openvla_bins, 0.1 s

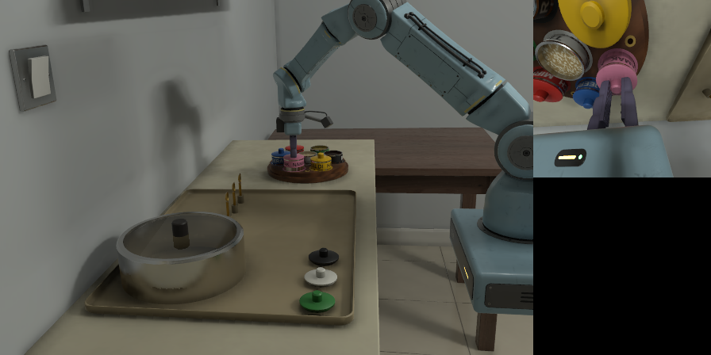R 72 -67 1462, 4 95 30, -7 30 -95, 15. Base. Camera 457, -5 -95 -30

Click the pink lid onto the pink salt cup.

128 130 129 128 128 128 0 128 128 128
